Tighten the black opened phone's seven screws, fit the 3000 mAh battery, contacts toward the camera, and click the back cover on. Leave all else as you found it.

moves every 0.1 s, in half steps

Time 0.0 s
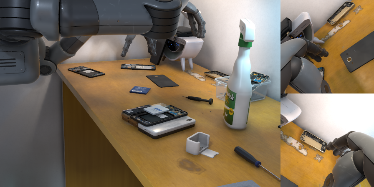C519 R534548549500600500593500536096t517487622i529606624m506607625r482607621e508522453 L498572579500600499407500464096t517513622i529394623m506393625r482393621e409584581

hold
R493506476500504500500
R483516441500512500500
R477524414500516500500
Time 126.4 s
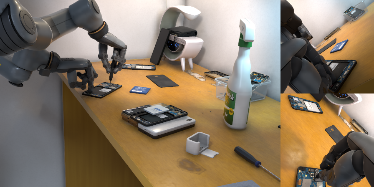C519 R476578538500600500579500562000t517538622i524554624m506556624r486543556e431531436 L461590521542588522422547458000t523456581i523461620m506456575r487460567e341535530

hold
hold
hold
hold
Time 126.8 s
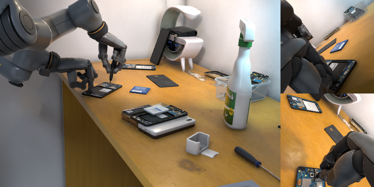C519 R476578538501600500579499562000t517538622i524554624m506556624r486543556e431531436 L461590521542588522422547458000t523456581i523461620m506456575r487460567e341535530

hold
hold
hold
hold
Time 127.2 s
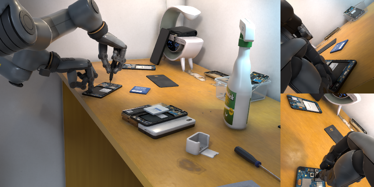C519 R476578538501600500579499562000t517538622i524554624m506556624r486543556e431531436 L461590521542588522422547458000t523456581i523461620m506456575r487460567e341535530

hold
R500494500
R500484500500496502500
R501484502500478500500t501519493i500493498m500485492
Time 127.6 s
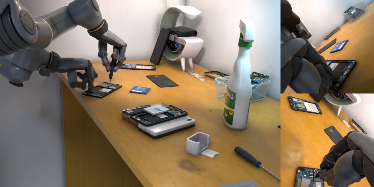C519 R475576538500600500577500564000t517538622i524554624m506555624r486543556e431531436 L461590521542588522422547458000t523456581i523461620m506456575r487460567e341535530

R501492502500454500500t500514495i500496499m500487494
R501500502500424500500m500487493
R501500502500400500500t500517493i500494497m500486492
R501498502500392500500t501520492i500493497m500485491
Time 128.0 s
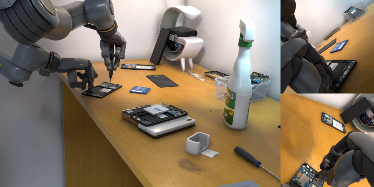C519 R475576538501600500537500593000t517538623i524554624m506555625r486543556e444523430 L461590521542588522422547458000t523456581i523461620m506456575r487460567e341535530

R500498502500392502500t501523490i500492496m500484490
R500498500500394502500m500484491
R500498500500398502500i500492497e555446552
R500496502501428502500
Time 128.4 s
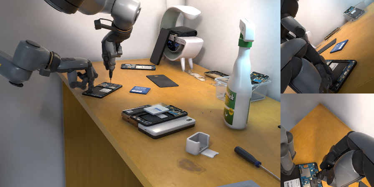C519 R475575538501600499455501589000t517538623i524553624m506555624r486543556e461507435 L461590521542588522422547458000t523456581i523461620m506456575r487460567e341535530

hold
hold
hold
hold
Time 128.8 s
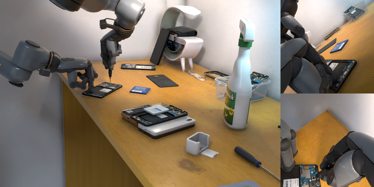C519 R475575538500600500450500586000t517538623i524553624m506555624r486543556e462506437 L461590521542588522422547458000t523456581i523460620m506456575r487460567e341535530

hold
hold
hold
hold
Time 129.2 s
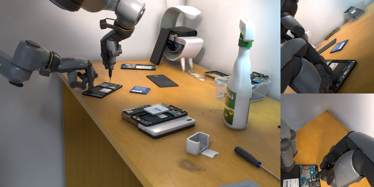C519 R475575538500600500450500586000t517538623i524553624m506555624r486543556e462506438 L461590521542588522422547458000t523456581i523460620m506456575r487460567e341535530

hold
R500502500500498500500 Li500503498
hold
R502502500500500500500
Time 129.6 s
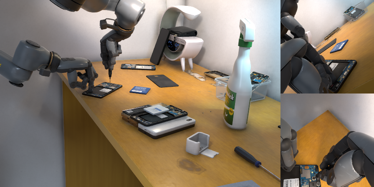C519 R474575538500600500449500586000t517538623i524553624m506555624r486543556e462506438 L461590522542588522422547458000t523456581i523461620m506456575r487460567e341535530

hold
R502500500500488500500 Li500504498
R498502500500446500500
R498502500500408500500
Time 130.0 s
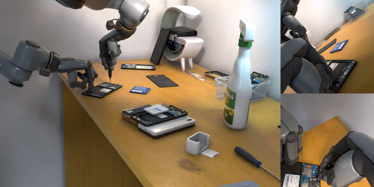C519 R474575537500600500429500570000t517538623i524553624m506555624r486543556e463506441 L461590521542588522422547458000t524456581i523461620m506456575r487460567e341535530

R498502500500390500500 Li500505498
R498500500498388500500
R499500498498388500500
R501500496498388500500
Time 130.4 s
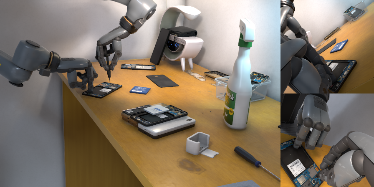C519 R474575537500600501400500497000t517538623i524553624m506555624r486543556e463501464 L461590521542588522422547458000t523457581i523461620m506456575r487460567e341535530

R503502497498386500500 Li500504498
R507502498499386498500 Li500504498
R507502498499388498500e474478566 Li500503498
R507502498498402500500
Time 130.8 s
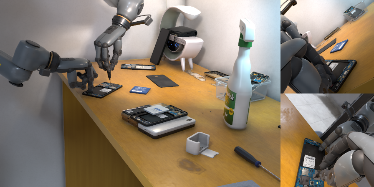C519 R475576536500600501427500431000t517538623i524553624m506555624r486543556e457496482 L461590521542588522422547458000t523457581i523460620m506456575r487460567e341535530

R504502499498442500500 Li500502498
R502502500 Li500502499
hold
Li500503499
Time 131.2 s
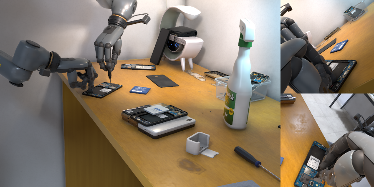C519 R475576536500600500447500415000t517538623i524553624m506555624r486543556e456495484 L461590521542588522422547458000t523456581i523460620m506456575r487460567e341535530

hold
hold
hold
hold
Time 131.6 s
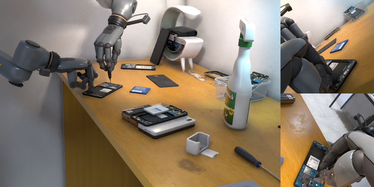C519 R475576536500600500447500415000t517538623i524553624m506555624r486543556e455495484 L461590521542588522422547458000t523456581i523460620m506456575r487460567e341535530

hold
hold
hold
Li500503498
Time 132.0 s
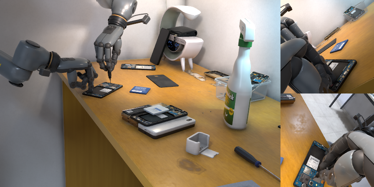C519 R475576536500600500447500415000t517538623i524553624m506555624r486543556e455495484 L461590521542588522422547458000t523456581i523460620m506456575r487460567e341535530

R502502500
R504504501
R504506501
R504504501
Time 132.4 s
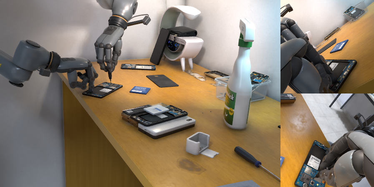C519 R475576536500600500447500415000t517538623i524553624m506555624r486543556e455495485 L461590522542588522422547458000t524456581i523460620m506456575r487460567e341535530

R502504500
R500504500
R498506500 Li500504498
R500508498
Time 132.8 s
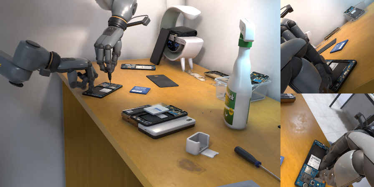C519 R475577536500600500447500415000t517538623i524553624m506555624r486543556e455495485 L461590522542588522422547458000t524456581i523460620m506456575r487460567e341535530

R500508500
hold
Li500504498
Li500505498
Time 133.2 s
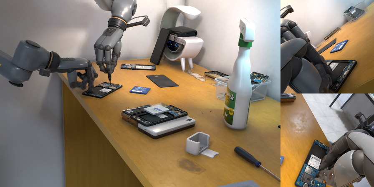C519 R475578536500600500447500415000t517538623i524553624m506556624r486543556e454496485 L461590522542588522422547458000t523456581i523460620m506456575r487460567e341535530

hold
hold
hold
Li500504497
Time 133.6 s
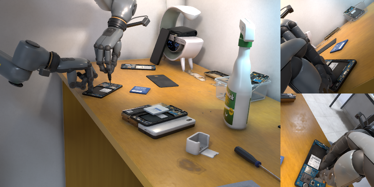C519 R475578536500600500447500415000t517538623i524553624m506556624r486543556e454496485 L461590521542588522422547458000t523457581i523460621m506456575r487460567e341535530

Li500504498
Li500503498
hold
hold
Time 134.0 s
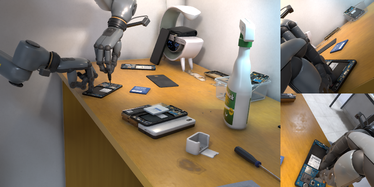C519 R475578536500600500447500415000t517538623i524553624m506556624r486543556e454496485 L461590521542588522422547458000t523456581i523460620m506456575r487460567e341535530

R500506500500528500500
R498506501500560500500t501522491m500483490
R498508501500586502500
R500508502500602502500
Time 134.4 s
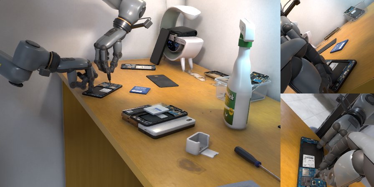C519 R474578536500600500414500448000t517538623i524553624m506555624r486543556e456497483 L461590522542588522423547458000t523456581i523460620m506456575r487460567e341535530

R500508502500610502500e536520418
R501508502501612502500e535526397 Li500504498
R503508503501610502500e523530386
R503508503501610502500e513530384
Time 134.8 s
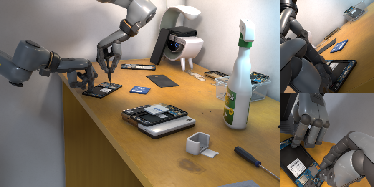C519 R474578537501600500403501526000t517538623i524553624m506555624r486543556e462502463 L461590522542588522422547458000t523456581i523460620m506456575r487460567e341535530

R504508501501610502500
R506508501501610502500
R508508502500610502500
R508508500500608502500
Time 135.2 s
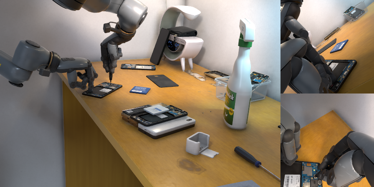C519 R475578538500600499452501588000t517538623i524553624m506555624r486543556e462506441 L461590521542588522422547458000t523456581i523460620m506456575r487460567e341535530

R506508499502604500500 Li500504498
R502508500504600501500e447552446
R501508502502602500500e421576469
R502508500502606500500
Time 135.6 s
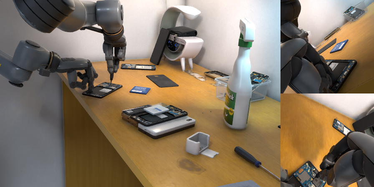C519 R476578538499600500524501597000t517538623i524553624m506555624r486543556e452516430 L461590521542588522422547458000t523456581i523460620m506456575r487460567e341535530

R502506499500610500500
R503506497500610500500
R502506499500580498500
R500506500500536498500
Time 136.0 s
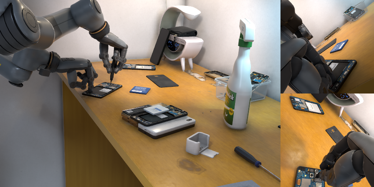C519 R476578538500600501578500563000t517538623i524553624m506555624r486543556e433530435 L461590521542588522422547458000t523456581i523460620m506456575r487460567e341535530

hold
hold
hold
hold
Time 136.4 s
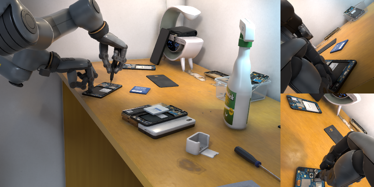C519 R476578538500600501579499562000t517538623i524553624m506555624r486543556e432531436 L461590521542588522422547458000t523456581i523461620m506456575r487460567e341535530

R502506500
hold
hold
Li500503498
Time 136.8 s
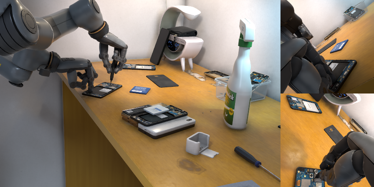C519 R476578538500600501578499562000t517538623i524553624m506555624r486543556e432531436 L461590521542588522422547458000t523456581i523461620m506456575r487460567e341535530

hold
hold
hold
R502494500
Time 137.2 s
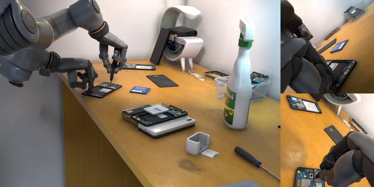C519 R476578538500600501578499562000t517538623i524553624m506555624r486543556e432531436 L461590522542588522422547458000t523456581i523461620m506456575r487460567e341535530

R502484500498496500500 Li500504498
R502486500500478500500
R502494500500454500500
R501498502500424500500
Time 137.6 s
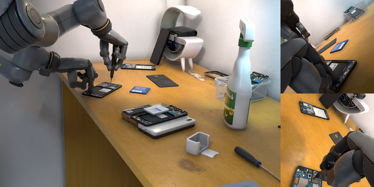C519 R476575538500600500562500579000t517538623i524553624m506555624r486543556e436528433 L461590522542588522422547458000t523456581i523461620m506456575r487460567e341535530

R499498504500400500500 Li500504498
R500500502500392500500i500493498
R500498500500394502500
R500498500500398502500
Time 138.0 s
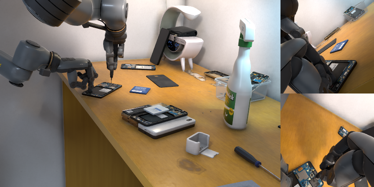C519 R476575538501600499489501599000t517538623i524553624m506555624r486543556e455513430 L461590521542588522422547458000t523456581i523461620m506456575r487460567e341535530

R500498500500398502500
R498500500500394502500
R496498501501390502500
R496500501500388502500
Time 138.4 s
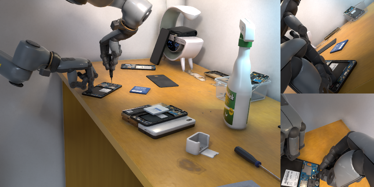C519 R475575537501600500422500563000t517538623i524553624m506555624r486543556e464504444 L461590521542588522422547458000t523456581i523461620m506456575r487460567e341535530

R498500500500388502500
R499500498498388501500
R499502498498388500500
R500502498498388500500
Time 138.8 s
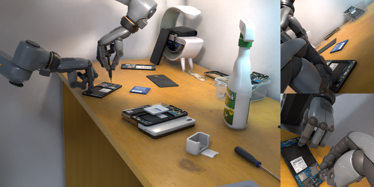C519 R475576537500600501401500486000t517538623i524553624m506555624r486543556e462499468 L461590521542588522422547458000t523456581i523461620m506456575r487460567e341535530

R503502497498386500500
R507502498499388498500
R506502499497390497500
R504502499497420497500e484488531
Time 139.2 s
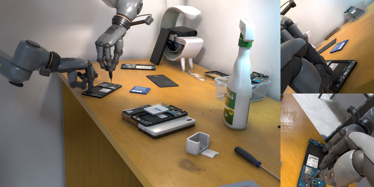C519 R476576536500600501440500420000t517538623i524553624m506555624r486543556e456496484 L461590521542588522422547458000t523456581i523461620m506456575r487460567e341535530

R502502500498464500500
Li500503498
R502502500498498500500
R502500500 Li500503499
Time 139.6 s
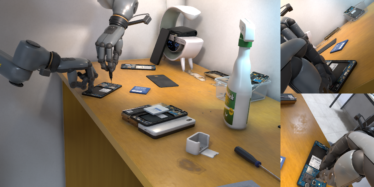C519 R476576536500600500447500415000t517538623i524553624m506555624r486543556e455494486 L461590522542588522422547458000t523456581i523462619m506456575r487460567e341535530

hold
hold
hold
Li500503498
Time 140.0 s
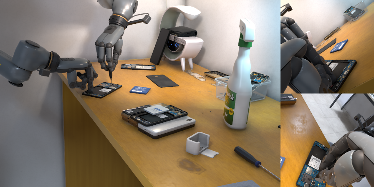C519 R476576536500600500447500415000t517538623i524553624m506555624r486543556e455494486 L461590521542588522422547458000t523457581i523460620m506456575r487460567e341535530

Li500503498
Li500502499
Li500502499
hold
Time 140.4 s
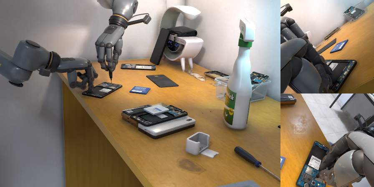C519 R476576536500600500447500415000t517538623i524553624m506555624r486543556e455494486 L461590521542588522422547458000t523456581i523460620m506456575r487460567e341535530

hold
R498504500 Li500502499
R497506497
R497508497
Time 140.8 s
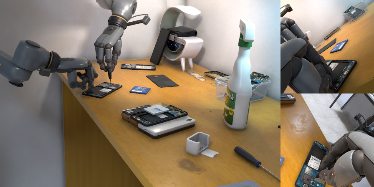C519 R475576536500600500447500415000t517538623i524553624m506555624r486543556e455495485 L461590521542588522422547458000t523456581i523460620m506456575r487460567e341535530

R499508498
R498508500
R500508500
hold
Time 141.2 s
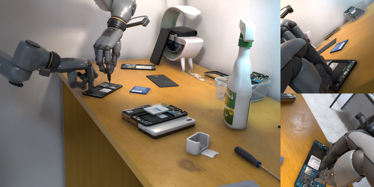C519 R475578535500600500447500415000t517538623i524553624m506555624r486543556e455496485 L461590521542588522422547458000t523456581i523460620m506456575r487460567e341535530

hold
hold
hold
hold
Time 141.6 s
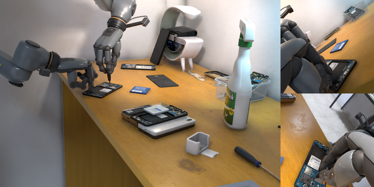C519 R475578535500600500447500415000t517538623i524553624m506555624r486543556e455496485 L461590521542588522422547458000t523456581i523460621m506456575r487460567e341535530

hold
hold
hold
hold
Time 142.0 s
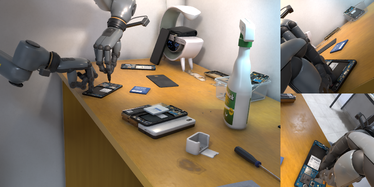C519 R475578535500600500447500415000t517538623i524553624m506555624r486543556e455496485 L461590521542588522422547458000t523456581i523460621m506456575r487460567e341535530

R500504502500530500500
R498506501502562500500
R498508501502586500500
R497508503500600502500
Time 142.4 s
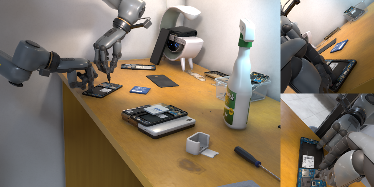C519 R474578536501600500414501449000t517538623i524553624m506555624r486543556e456497481 L461590522542588522422547458000t523456581i523459621m506456575r487460567e341535530

R499508504500608502500t502522490i500492496e532520425
R501508504501610502500e534524401
R501506502501610502500
R503506503501610502500
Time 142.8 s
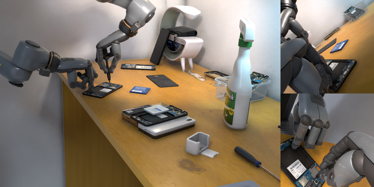C519 R474578537501600499404501526000t517538622i524553624m506555624r486543556e463501463 L461590522542588522422547458000t523456581i523459621m506456575r487460567e341535530

R505506503501610502500
R505506503501610502500
R505508503502608500500
R506508501502606500500
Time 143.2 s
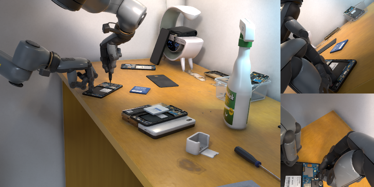C519 R475578538501600499443501582000t517538622i524553624m506555624r486543556e462507440 L461590521542588522422547458000t523456581i523459621m506456575r487460567e341535530

R506508501502602500500
R503506503501600502500
R501506502502602500500
R503506503502606500500
